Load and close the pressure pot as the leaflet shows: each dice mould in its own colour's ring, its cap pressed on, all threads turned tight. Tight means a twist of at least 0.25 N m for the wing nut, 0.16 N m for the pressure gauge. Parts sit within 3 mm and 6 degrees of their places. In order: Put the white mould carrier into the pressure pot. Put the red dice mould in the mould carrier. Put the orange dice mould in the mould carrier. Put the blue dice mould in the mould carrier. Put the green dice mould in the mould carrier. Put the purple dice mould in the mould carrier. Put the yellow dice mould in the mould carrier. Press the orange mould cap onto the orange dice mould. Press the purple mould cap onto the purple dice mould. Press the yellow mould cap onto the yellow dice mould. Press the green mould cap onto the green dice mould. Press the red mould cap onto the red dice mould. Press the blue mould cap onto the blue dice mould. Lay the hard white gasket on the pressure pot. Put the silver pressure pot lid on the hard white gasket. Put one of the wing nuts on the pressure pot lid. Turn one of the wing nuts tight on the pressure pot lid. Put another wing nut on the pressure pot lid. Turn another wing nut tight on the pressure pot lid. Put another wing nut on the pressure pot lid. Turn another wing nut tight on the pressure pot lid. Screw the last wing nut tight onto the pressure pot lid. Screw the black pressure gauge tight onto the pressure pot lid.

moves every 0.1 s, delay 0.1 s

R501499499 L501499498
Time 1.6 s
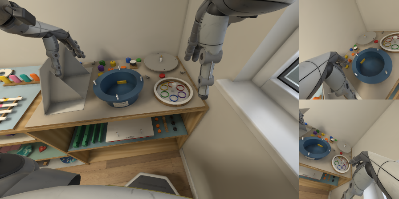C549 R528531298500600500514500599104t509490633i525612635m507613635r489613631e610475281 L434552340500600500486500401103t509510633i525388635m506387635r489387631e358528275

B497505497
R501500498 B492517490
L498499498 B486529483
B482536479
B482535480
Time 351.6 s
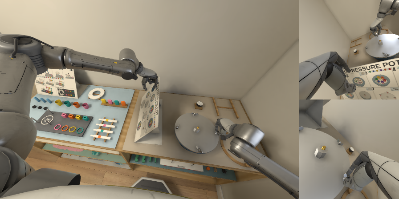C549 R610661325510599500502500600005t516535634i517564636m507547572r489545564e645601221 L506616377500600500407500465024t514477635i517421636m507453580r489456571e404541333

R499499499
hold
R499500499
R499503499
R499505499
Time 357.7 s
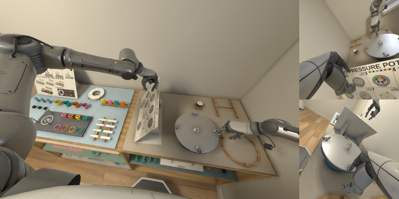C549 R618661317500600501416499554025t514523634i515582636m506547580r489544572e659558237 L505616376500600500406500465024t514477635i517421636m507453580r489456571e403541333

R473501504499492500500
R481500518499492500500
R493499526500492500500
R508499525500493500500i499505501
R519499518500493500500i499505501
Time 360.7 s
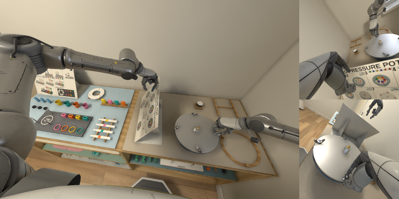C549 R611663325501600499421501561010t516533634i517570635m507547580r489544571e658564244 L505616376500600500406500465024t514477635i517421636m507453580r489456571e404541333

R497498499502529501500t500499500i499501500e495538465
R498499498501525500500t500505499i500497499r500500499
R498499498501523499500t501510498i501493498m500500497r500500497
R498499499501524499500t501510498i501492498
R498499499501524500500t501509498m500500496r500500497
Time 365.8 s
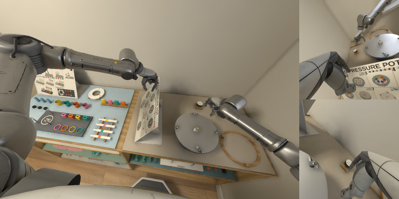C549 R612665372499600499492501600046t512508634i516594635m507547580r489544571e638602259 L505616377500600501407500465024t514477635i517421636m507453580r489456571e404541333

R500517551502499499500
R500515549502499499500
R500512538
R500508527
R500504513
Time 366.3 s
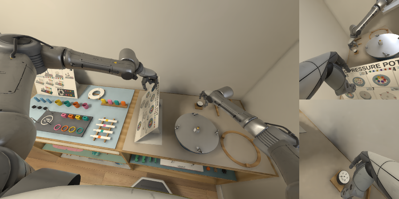C549 R612674396499600499490501599046t512508634i516594635m507547580r489544571e622602284 L506616376500600500407500465024t514477635i517421636m507453580r489456571e404541332

hold
R501500497501500499500
hold
hold
hold
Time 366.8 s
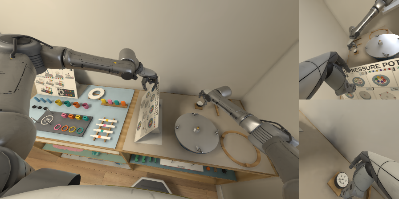C549 R613674399500600500490500600046t512508634i516594635m507547580r489544571e618601288 L505616376500600501407500465024t514477635i517421636m507453580r489456571e404541333

R499499499
hold
hold
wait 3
R499498498
hold
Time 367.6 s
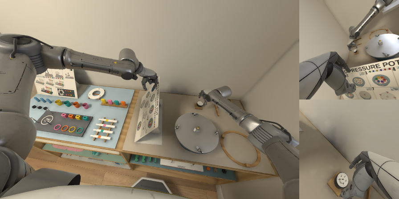C549 R613675399500600500490500600046t512508634i516594635m507547580r489544571e618601288 L505616376500600500407500465024t514477635i517421636m507453580r489456571e404541333

hold
hold
R498507497t500501499i500496500
R497516497t501504500i500492500
R497518497t501507500i500490500
R498515498t501509500i500490500
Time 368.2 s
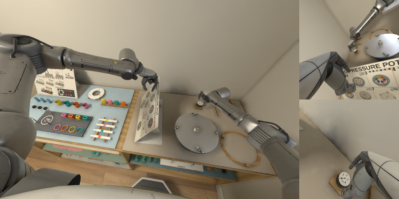C549 R612678399500600500490500600043t512509634i516590635m507547580r489544571e616603288 L505616376500600500407500465024t514477635i517421636m507453580r489456571e404541333

R500508498t501509500i500490500
Rt501508500i500495500
Rt499496500i500499500
Rt500503499i501494499m500500499r500500499
Rt500510498i502487497m500500497r500500497
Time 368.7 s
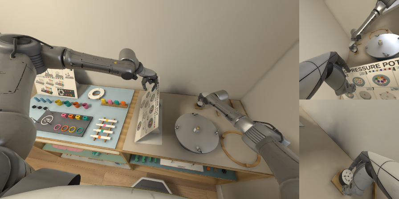C549 R612682398500600500490500600030t513517634i516580636m507547580r489544571e614604289 L506616376500600500407500465024t514477635i517421636m507453580r489456571e404541333

Rt501515498i502483497m500500496
Rt501514498r500500497
Rt501517497i502482496m500500497r500500497
R499496498t501518497m500500497r500500497
R498486496t501517497m500500497r500500497
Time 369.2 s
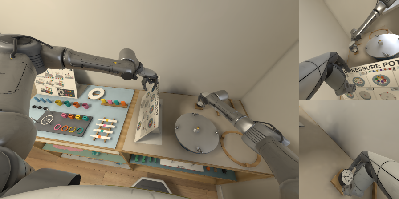C549 R612682398500600500490500600028t513518634i517577635m507547575r489544567e614604289 L505616376500600500407500465024t514477635i517421636m507453580r489456571e404541332

R496474493500498500500t501517497m500500497r500501497
R491468481500493500500t501517497m500500497r500501497
R486468469500488500500t501517497m500500497r500501497e534488477
R482471461500485501500t501517497m500501497
R480475458499484501500t501517497r500501498
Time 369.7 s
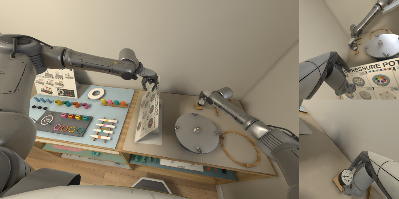C549 R608670391501600501481499598028t513518634i517577635m507547570r489545562e626601280 L505616376500600500406500465024t514477635i517421636m507453580r489456571e404541332

R479477457498484501500t501517497m500501498
R478476458499483501500t501517497r500501499
R478476458499483501500t501517497
R479477457499483501500t501517497
R479478456498483501500t501517497
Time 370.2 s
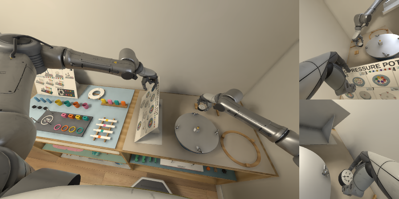C549 R597657369501600501452499588029t513518634i517577635m507548567r489546560e641593265 L505616376500600500407500465024t514477635i517421636m507453580r489456571e404541333

R478479455498483501500t501517497
R478480456499483501500t501517497
R478481456499483501500t501517497
R478481456498483501500t501517497
R479482458498484500500t501517497
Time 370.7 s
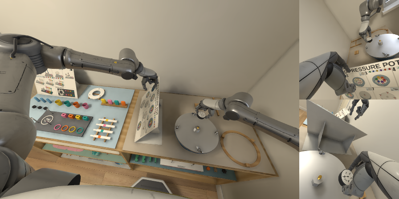C549 R586646346501600501428499569029t513518634i517577635m507548567r489546560e650583254 L505616377500600500407500465024t514477635i517421636m507453580r489456571e404541333

R483485466499487500500t501517497
R487489476499490501500t501517497
R493494487t501517497
Rt501517497
Rt501517497
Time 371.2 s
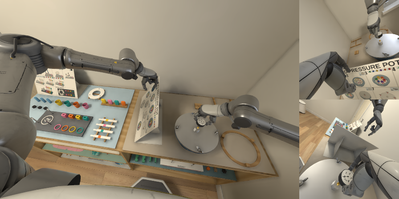C549 R579640331500600501415500553029t513518634i517577635m507548567r489546560e654575250 L506616377500600500407500465024t514477635i517421636m507453580r489456571e404541333

Rt502517498
Rt502517498
Rt502517497
Rt502518497
Rt502518497
Rt502517497
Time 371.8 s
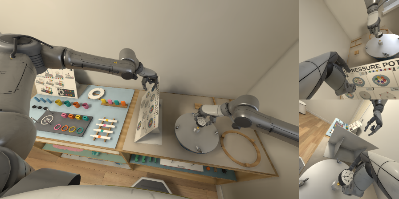C549 R579640330500600500415500553029t513518634i517577635m507548567r489546560e654575250 L505616377500600500407500465024t514477635i517421636m507453580r489456571e404541333

Rt502517497
Rt502517497
Rt502517497
R498499499t502517497
Rt502517497
Rt502517497
Rt502517497
Rt502517497
Rt502517497
R500503499t502517497
R503511499499500500500t502517497
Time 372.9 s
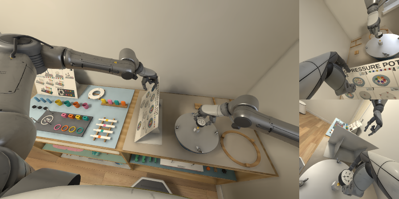C549 R578640331500600500415500553029t513518634i517577635m507548567r489546560e654575250 L505616377500600500407500465024t514477635i517421636m507453580r489456571e404541333

R503516499t502517497
R502516499t502517497
R501513499500500499500t502517497
R499510499t502517497
R499506499500511499500t502517497
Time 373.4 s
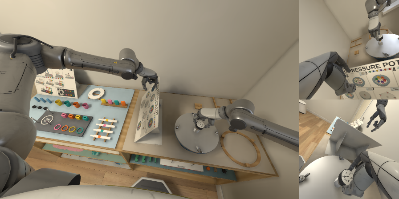C549 R580648331500600499415501553029t513518634i517577635m507548567r489546560e653579250 L505616377500600500407500465024t514477635i517421636m507453580r489456571e404541333

R499503498500529499500
R499500498501541499500
R499500498501546499500
R499500498501537500500
R499500498501519500500
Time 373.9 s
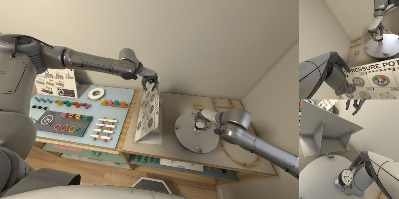C549 R580649331500600498460502592029t513518634i516577635m507548567r489546560e647595241 L505616377500600500407500465024t514477635i517421636m507453580r489456571e404541333

hold
hold
hold
R499498497t501509499i501491498
R500497495t500499500i500499500
R506497492i500499500
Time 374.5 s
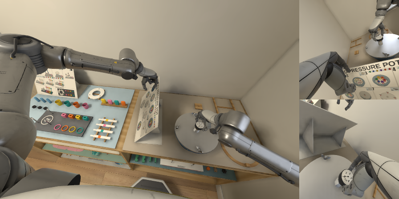C549 R580649330500600499469501595029t513518634i516578635m507548567r489546560e644601238 L505616377500600500407500465024t514477635i517421636m507453580r489456571e404541333

R512497490t500498500i500499500
R518498486501497500500t500498500
R521498482501495500500t500498500i501494499
R516499477500494500500t499495500i502493499m500500501r500500501
R506499474500494500500t499496500i503493499m500499506r500498505
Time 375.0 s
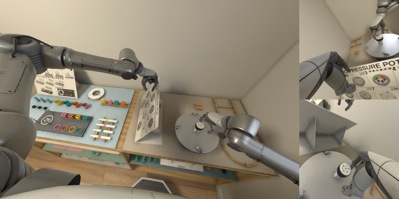C549 R587649326501600500466500594037t513516634i514591636m507548567r489546560e649594230 L506616376500600500406500465024t514477635i517421636m507453580r489456571e404541332

R493499475500494501500t500499500m500498508r500497507
R482499480500493501500i503498500m500499508r500498507
R477499490500493500500t500502500i503503501m499500506r500499506
R476500501500493500500i502506501m499501504
R480500511499493500500i501508501
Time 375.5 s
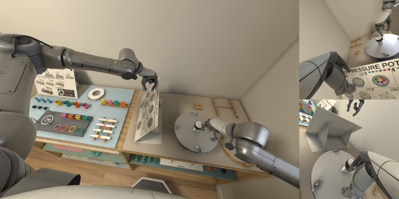C549 R585649317500600501456499590033t513514634i517579634m507547577r489543569e651590226 L505616377500600501407500464024t514477635i517421636m507453580r489456571e404541334

R487500518499494500500i500512501m500500501r500500501
R497500523500494500500i499514501m500500501
R507500525500494500500i499513501
R517499520500495499500i497507500
R522499511500495500500
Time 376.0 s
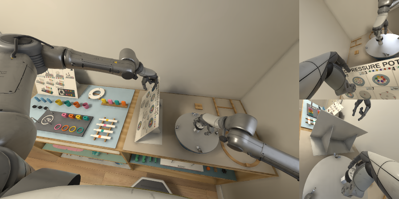C549 R580649325500600500445500584039t513515634i520592636m506547580r489543571e651591237 L506616377500600500407500464024t514477635i517421636m507453580r489456571e405541334

R523498500501495500500i498497500
R523498491501495500500i497495500
R516499483500495500500i498491500
R508499478500494500500i500487500
R497499476500493500500i503485500
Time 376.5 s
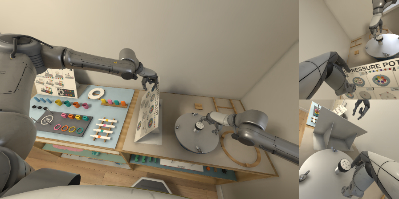C549 R591649325500600500438500578042t513515634i513599635m506547580r489543571e655579234 L505616376500600500406500465024t514477635i517421636m507453580r489456571e404541333

R484500475499493501500i503485500
R475500483499492500500i502497500
R474500496499492499500i502503501
R477500510500493500500i501506501
R484500519500494500500i500509501
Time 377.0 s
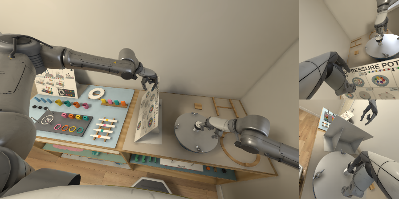C549 R584649319501600500429500570031t513515634i518576634m506547580r489543571e655579236 L505616377500600501407501464024t514477635i517421636m507453580r489456571e404541334

R494500524500494500500i498514502
R504500527500494500500i498516502
R516501524500495500500i497508500
R521500515500495500500i497500499
R523498503501495500500i497497499
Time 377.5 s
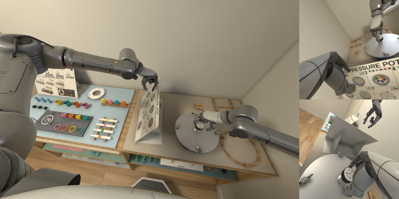C549 R584650329500600500421500562040t513515634i518594636m506547580r489543571e655578245 L506616377500600500407500464024t514477635i517421636m507453580r489456571e405541333

R522497493500495499500i498495500
R517498485500495499500i500492500
R509499479500494500500i502489501
R498500474499493501500i503487501
R486500473499492500500i503491500
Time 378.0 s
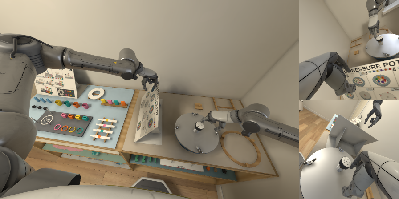C549 R594649326501600501417500555038t513515634i513591635m506547580r489543571e657568241 L505616376500600500406500465024t514477635i517421636m507453580r489456571e403541332

R478500483500492499500i502501500
R474500495500493500500i501505501
R476500507499494500500i500508501
R481500517499494500500i499512501
R490501525500494500500i498515501
